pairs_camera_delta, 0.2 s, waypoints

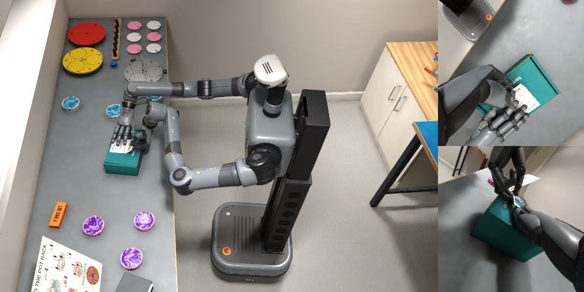R -433 -47 1955, -11 81 58, -16 56 -81, 31, tips 58 103 74, 34 145 92, 6 156 96, -22 147 94. L -391 -16 1829, -89 26 37, -44 -64 -62, 0, tips 21 -53 118, 25 -69 125, 6 -68 126, -13 -40 67. Base. Camera 2408, 5 -62 -79

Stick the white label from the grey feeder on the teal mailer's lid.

R: position x=+1 y=-1 z=+0 rotation rx=+2.3 ry=+0.7 rz=-0.7 grip=-3 thumb thumb_x=+0 thumb_y=+0 thumb_z=+0 index index_x=+0 index_y=-3 index_z=+2 middle middle_x=+0 middle_y=-3 middle_z=+3 ring ring_x=+0 ring_y=-3 ring_z=+4 | L: position x=-1 y=+0 z=+0 rotation rx=-0.1 ry=+0.0 rz=+0.0 grip=+1 thumb thumb_x=+1 thumb_y=-5 thumb_z=-3 index index_x=+0 index_y=+6 index_z=-1 middle middle_x=+0 middle_y=+4 middle_z=-1 ring ring_x=+0 ring_y=-1 ring_z=+0
